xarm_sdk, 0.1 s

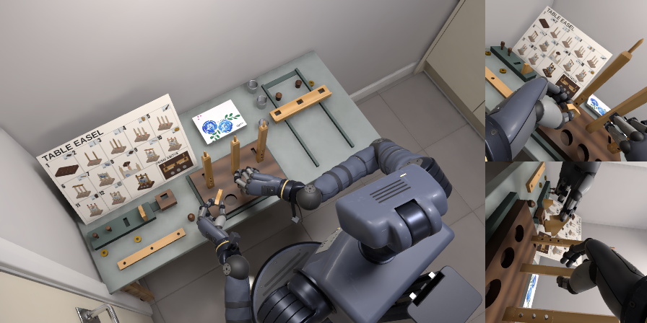R 448 -8 154, 85 -21 -49, 36 90 23, 25, tips 15 27 125, 24 67 125, 6 67 126, -10 40 66, -21 39 59. L 439 122 140, 54 -76 -37, -81 -58 1, 7, tips 14 -35 124, 23 -57 125, 5 -56 125, -10 -43 56, -22 -42 51. Base. Camera 105 339 1405, 28 -27 -92, -67 -74 1
right.set_servo_cartesian([447.8, -7.9, 153.9, 154.4, 57.3, 136.4])
right.set_gripper_position(223)
right.move_thumb(14.9, 26.9, 124.5)
right.move_index(24.0, 67.1, 125.3)
right.move_middle(6.4, 67.0, 125.6)
right.move_ring(-10.0, 40.4, 65.7)
right.move_little(-21.1, 39.3, 59.3)
left.set_servo_cartesian([439.0, 122.5, 139.6, 178.7, -68.1, -53.3])
left.set_gripper_position(58)
left.move_thumb(14.4, -34.7, 124.3)
left.move_index(23.0, -56.6, 125.3)
left.move_middle(5.3, -56.0, 125.1)
left.move_ring(-9.9, -42.8, 55.5)
left.move_little(-22.0, -42.2, 50.8)
base.move(0.0, 0.0, 0.0)

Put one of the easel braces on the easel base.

right.set_servo_cartesian([446.8, -8.7, 153.9, 155.0, 48.3, 134.4])
right.set_gripper_position(222)
right.move_thumb(15.0, 26.6, 124.6)
right.move_index(24.0, 67.0, 125.3)
right.move_middle(6.4, 66.5, 125.2)
right.move_ring(-10.0, 40.4, 65.4)
right.move_little(-20.8, 39.3, 59.5)
left.set_servo_cartesian([415.4, 81.2, 142.6, 180.1, -68.0, -62.7])
left.set_gripper_position(0)
left.move_thumb(15.5, -55.3, 116.8)
left.move_index(21.6, -46.8, 121.1)
left.move_middle(5.1, -43.5, 118.6)
left.move_ring(-10.0, -43.0, 55.2)
left.move_little(-21.6, -42.1, 50.9)
